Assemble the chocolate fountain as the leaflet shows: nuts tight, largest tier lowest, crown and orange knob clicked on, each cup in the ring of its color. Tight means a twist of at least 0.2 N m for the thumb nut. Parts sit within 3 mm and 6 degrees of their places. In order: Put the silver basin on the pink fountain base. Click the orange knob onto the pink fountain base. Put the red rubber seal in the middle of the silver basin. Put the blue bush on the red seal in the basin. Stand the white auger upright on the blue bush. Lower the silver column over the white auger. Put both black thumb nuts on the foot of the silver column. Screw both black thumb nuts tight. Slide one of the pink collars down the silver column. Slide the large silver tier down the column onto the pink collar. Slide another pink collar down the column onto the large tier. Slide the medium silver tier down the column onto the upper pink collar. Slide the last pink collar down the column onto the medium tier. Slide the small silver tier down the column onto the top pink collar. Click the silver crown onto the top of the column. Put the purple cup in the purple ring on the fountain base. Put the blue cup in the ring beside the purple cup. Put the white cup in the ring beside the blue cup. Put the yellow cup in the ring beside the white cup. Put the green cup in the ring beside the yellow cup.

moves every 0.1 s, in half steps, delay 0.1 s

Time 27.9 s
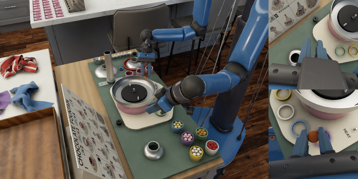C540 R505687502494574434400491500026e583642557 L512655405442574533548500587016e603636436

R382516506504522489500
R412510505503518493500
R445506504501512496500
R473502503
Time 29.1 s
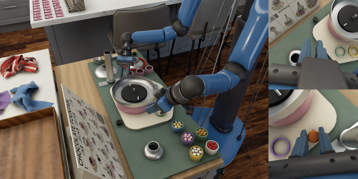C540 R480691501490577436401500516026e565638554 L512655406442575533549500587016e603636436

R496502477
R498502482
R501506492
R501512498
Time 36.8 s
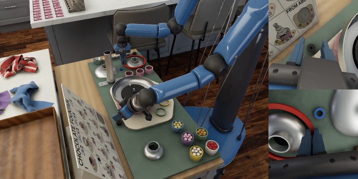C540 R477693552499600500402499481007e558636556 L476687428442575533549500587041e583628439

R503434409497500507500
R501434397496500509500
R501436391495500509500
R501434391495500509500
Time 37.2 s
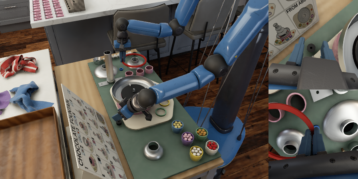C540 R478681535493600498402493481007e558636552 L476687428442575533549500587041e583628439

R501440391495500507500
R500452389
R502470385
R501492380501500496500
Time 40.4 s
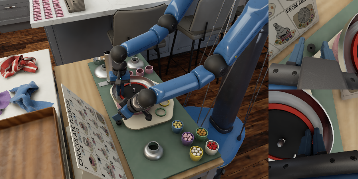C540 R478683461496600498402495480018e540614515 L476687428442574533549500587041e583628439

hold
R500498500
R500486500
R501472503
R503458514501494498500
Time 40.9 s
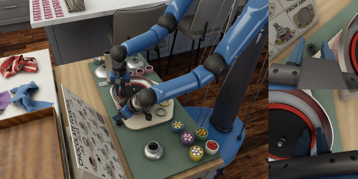C540 R478681461496600498402495480018e540615515 L476687428442575533549500587041e583628439

R507450531501486498500
R517462562501470498500
R524480593501456498520
R529492614501446498500
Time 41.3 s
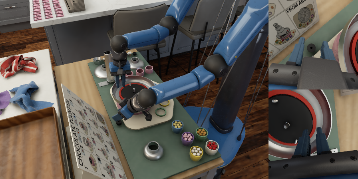C540 R481672471497600498407496464018e545623524 L476687428442574533549500587041e583628439

R530500623503442499500
R526508626503440497500
R516512624503440497500
R499524620503442499500
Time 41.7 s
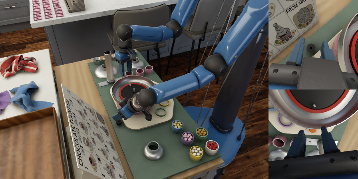C540 R486672494498600497427497432038e553631536 L476687428442574533549500587041e583628439

R481538617503442499500
R468548616504442500500
R461550611504444500500
R461548607503448499500
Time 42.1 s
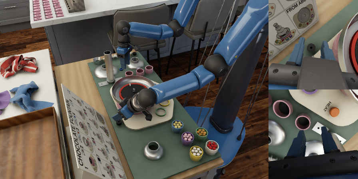C540 R481681523500600498468499405038e556635549 L476687428442574533549500587041e583628439

R464542600502452501500
R475532576504464501500
R484520547504476501500
R491508522
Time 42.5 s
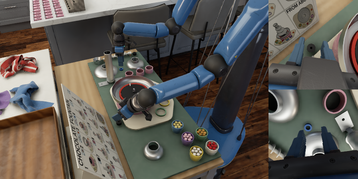C540 R475688540501600499497499400038e553635553 L476687428442575533549500587041e583628439

hold
R500500500500500500500
hold
R500502500
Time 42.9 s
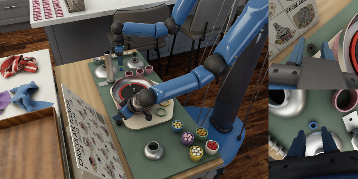C540 R474690543500600500502500400038e553634554 L476687428442574533549500587041e583628439

R500514500
R500530500
R502546501
R502552501
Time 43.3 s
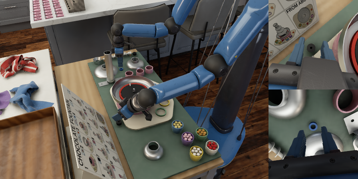C540 R474694543500600500502500400038e553634554 L476687428442574533549500587041e583628439

R500540500499500502500
R500522500499500502462
hold
R502502501
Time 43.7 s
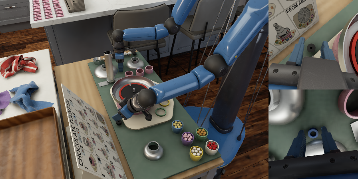C540 R474702543500600500502500400038e553634554 L476687428442575533549500587041e583628439

R500500500
hold
hold
R500498500
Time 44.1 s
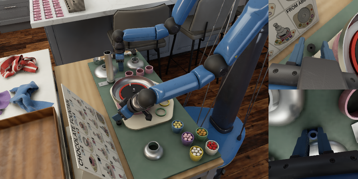C540 R474702543500600500502500400022e553634554 L476687428442574533549500587041e583628439

R500488500
R501478498
R504460489
R508444475
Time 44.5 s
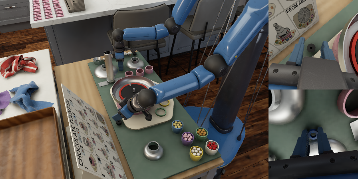C540 R474700543500600500502500400022e553634554 L476687428442575533549500587041e583628439

R516436448
R522434421
R526434405
R529434398
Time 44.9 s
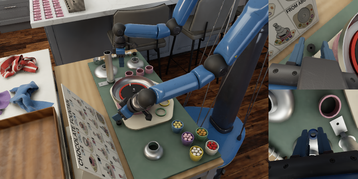C540 R477686532499600500502500400022e555635550 L476687428442575533549500587041e583628439

R530436394
R529440393
R530458389
R532478384
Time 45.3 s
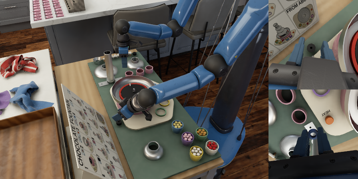C540 R484671506499600500502500400022e553632539 L476687428442575533549500587041e583628439

R534496380
R534508380
R532514384
R531514392
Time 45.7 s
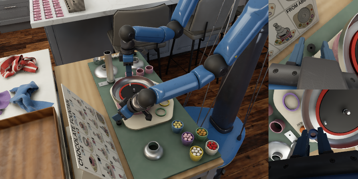C540 R491671483500600501502501400022e552630531 L476687428442575533549500587041e583628439

R522510421
R513506449
R507502477
R502500494
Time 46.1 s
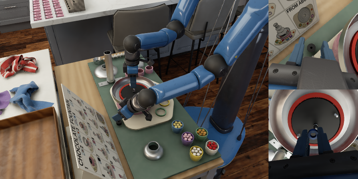C540 R496673465500600500502500400022e552625521 L476687428442574533549500587041e583628439

hold
hold
R499502502
R500506500
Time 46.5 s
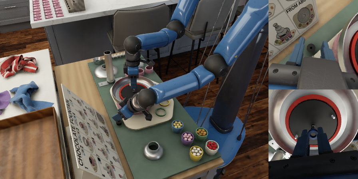C540 R496673464500600500502500400022e552625521 L476687428442575533549500587041e583628439

R500514500
R502520501
R501522503
R500524500
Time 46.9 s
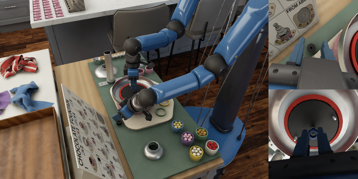C540 R496677464500600500502500400022e552625521 L476687428442574533549500587041e583628439

R500524500
R500522500
R500518500
R500510500
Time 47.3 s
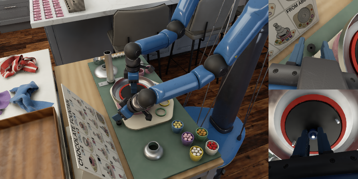C540 R496682464500600500502500400022e552626521 L476687428442574533549500587041e583628439

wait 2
R500500500
hold
R500500500500500500512
hold
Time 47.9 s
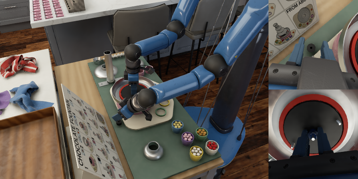C540 R496683464500600500502500400022e552625521 L476687428442574533549500587041e583628439

hold
hold
R502496501
R502486501
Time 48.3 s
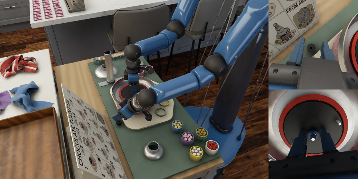C540 R496683464500600500502500400034e552626521 L476687428442575533549500587041e583628439

R501474503
R496460516500498500500
R490452537499496502500
R481464572499494504500
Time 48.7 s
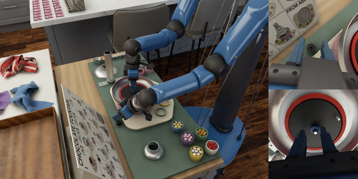C540 R495676467499600500503500400034e552626522 L476687428442574533549500587041e583628439

R474482601500492504510
R469496619500490504500
R467500624500488506500
R468500627500488506500
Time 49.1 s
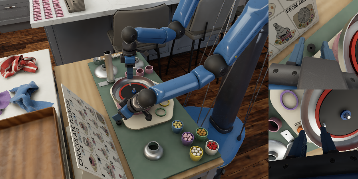C540 R488672493495600498511499401034e556633537 L476687428442574533549500587041e583628439

R468500627500488506500
R466500626500488506500
R466500626498490506500
R466500626498490506500
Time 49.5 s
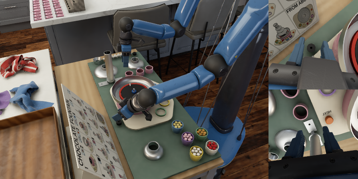C540 R482672517491600496519498402044e558636546 L476687428442574533549500587041e583628439

R466502626500488506500
R467504624501488503500
R468512623503490497500
R470528621508490484500
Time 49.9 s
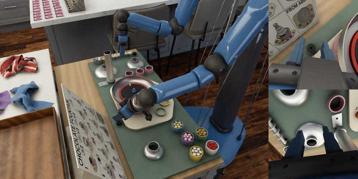C540 R475673545490599494528497404044e558636555 L476687428442574533549500587041e583628439

R473542618513490471500
R475546608516490465500
R478544596516492465500
R483534577513494471500
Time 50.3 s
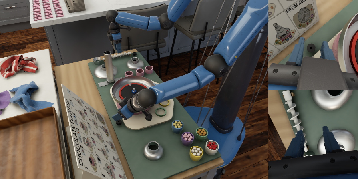C540 R469684572515599504535498406044e540627563 L476687428442575533549500587041e583628439

R488524553512496481500
R494512528508496490500
R498502510503498497500
hold
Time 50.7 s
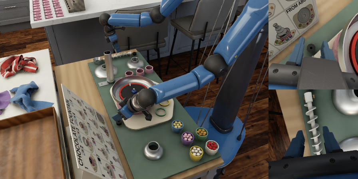C540 R467687580524597509537500407044e532622565 L476687428442575533549500587041e583628439

hold
R501510498
R501522498
R501536498
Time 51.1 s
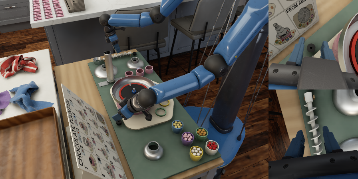C540 R467689580524597509537500407044e532622565 L476687428442574533549500587041e583628439

R501546498
R500544500
R500536500
R500524500
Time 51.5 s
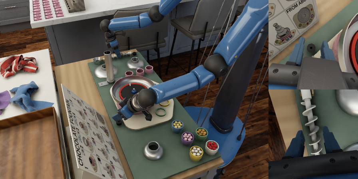C540 R467698580524597510537500407044e530620565 L476687428442575533549500587041e583628439

R500512500500500500460
R500504500500500500460
R500502500501500503460
hold
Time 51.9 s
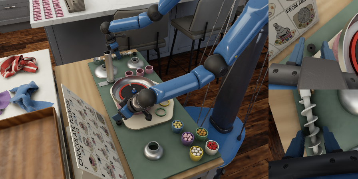C540 R467701579524597510537500407040e529619565 L476687428442575533549500587041e583628439

R500498500500500500460
hold
hold
R500492500
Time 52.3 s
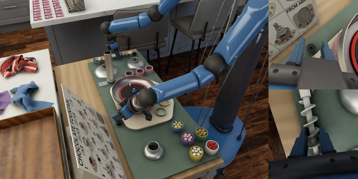C540 R467701579524597510537500407029e529619565 L476687428442575533549500587041e583628439

R500480500
R503464499
R502450494499500502500
R505444476496496509500
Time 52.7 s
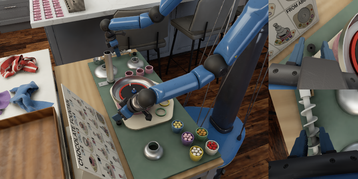C540 R467695579523597510537500407029e531621565 L476687428442575533549500587041e583628439

R510444452493490519500
R517448427490484526500
R522450410485480533500
R524450398481478538500
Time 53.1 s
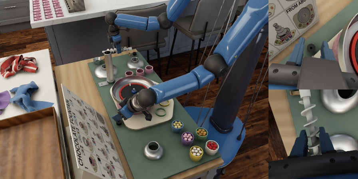C540 R470683567506600505545502411029e543630561 L476687428442575533549500587041e583628439

R524448387477474543500
R525446381474472544500
R527444380473472543500
R526442377469472542500
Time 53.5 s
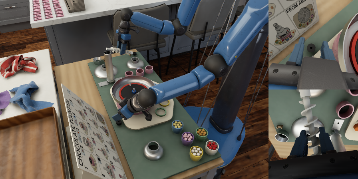C540 R476669539472595484563505422029e568639556 L476687428442574533549500587041e583628439

R527442375465472540500
R526440377463472539500
R528440378464470538500
R529442376461470534500
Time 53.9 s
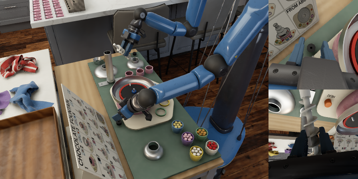C540 R481658516455578457574507434029e579641556 L476687428442574533549500587041e583628439

R529444376459470534500
R531458375459470527500
R532478373459470518500
R532496373459470512500
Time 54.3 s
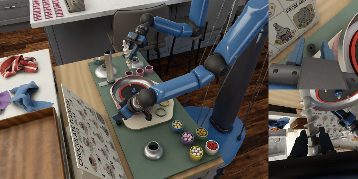C540 R489648485455548425587506452029e587642558 L476687428442574533549500587041e583628439

R532510377463472507500
R528514401471476504500
R517510434480484501500
R510506463487492499500
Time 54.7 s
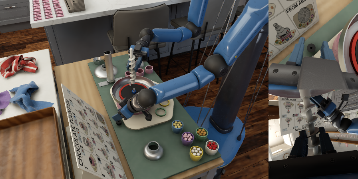C540 R494649464468528409594501467029e583641555 L476687428442575533549500587041e583628439

hold
R501500498
hold
hold
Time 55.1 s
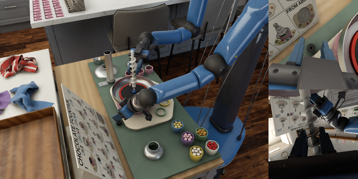C540 R495650462469526408595500468029e582641555 L476687428442574533549500587041e583628439

R500502500
R501504498
R501508498
R501512498
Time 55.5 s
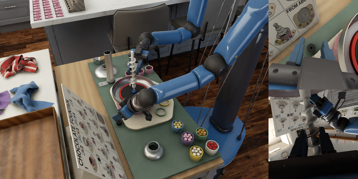C540 R495651461469526408595500468029e582641555 L476687428442574533549500587041e583628439

R500516500
R500520500
R500520500
R502520501
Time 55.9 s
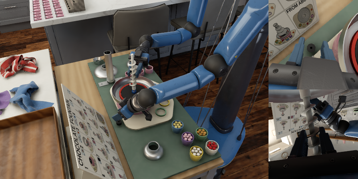C540 R495655461469526408595500468029e582641555 L476687428442574533549500587041e583628439

R502514501
R500510500
hold
hold
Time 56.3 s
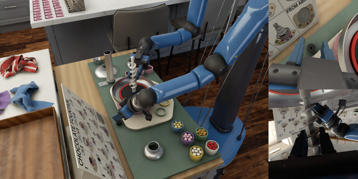C540 R495657461469526408595500468029e582641555 L476687428442574533549500587041e583628439

R500500500502500501517
hold
hold
hold
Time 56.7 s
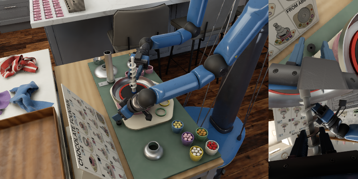C540 R495658461469526409595500468042e582641555 L476687428442574533549500587041e583628439

hold
R503498508
R508494518
R509490538500502500500
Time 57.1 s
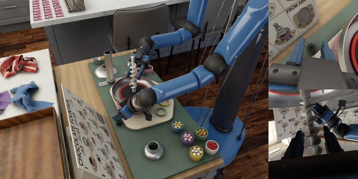C540 R496657463469527409595500468046e584642556 L476687428442574533549500587041e583628439

R507486559500508500500
R495490573500520500500
R472496579500538500500
R451502582503552499500
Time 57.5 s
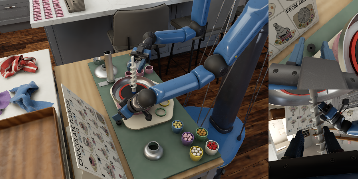C540 R495655476459527413590500457046e591642559 L476687428442574533549500587041e583628439

R439506586503562499509
R440506578501560498500
R449504564501550498500
R457504556503544499500
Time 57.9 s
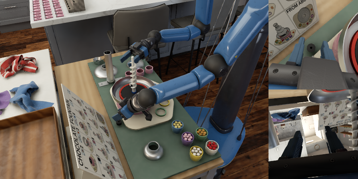C540 R482657495425529441562500421055e598641563 L476687428442574533549500587041e583628439

R459506555502542501500
R459504555500542500500
R459504555501542498500
R464502548501538498500
